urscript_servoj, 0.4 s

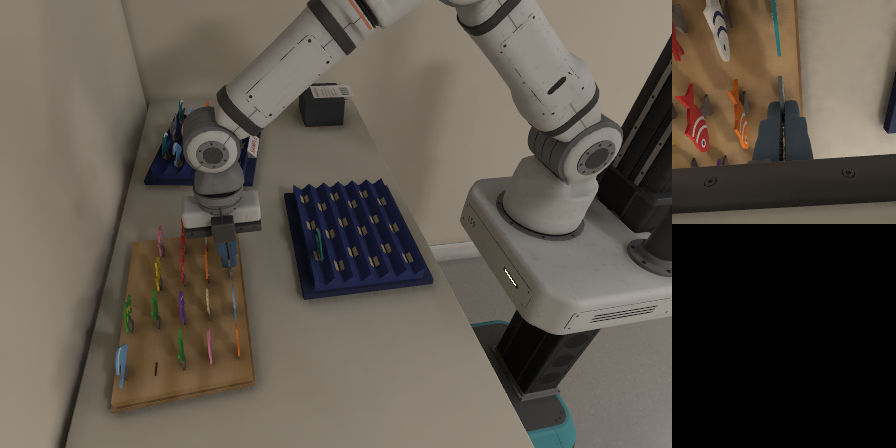R joints -2 42 90 0 48 91, 656 23 65, 0 0 -100, -100 -2 0, 2. Torso joints 503. Base. Camera 621 550 590, -20 -73 -65, -97 22 6
servoj([-0.0403, 0.7292, 1.5695, -0.0061, 0.8440, 1.5936])
rq_move(250)
set_torso([0.503])
set_base([0.000, 0.000, 0.0000])

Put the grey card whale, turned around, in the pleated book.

servoj([-0.0403, 0.7063, 1.5619, -0.0060, 0.8751, 1.5933])
rq_move(255)
set_base([0.000, 0.000, 0.0004])
